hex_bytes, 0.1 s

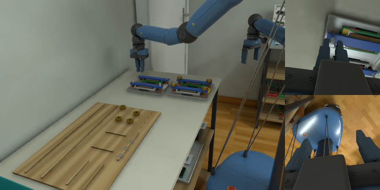R 607 486 1398, 0 100 0, 87 0 50, 94. L -42 488 1341, 0 100 0, 92 0 -40, 15. Base. Camera 567, -3 44 90, 100 6 0

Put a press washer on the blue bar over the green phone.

8008008008008008000008007FF82D800800800E73800800800
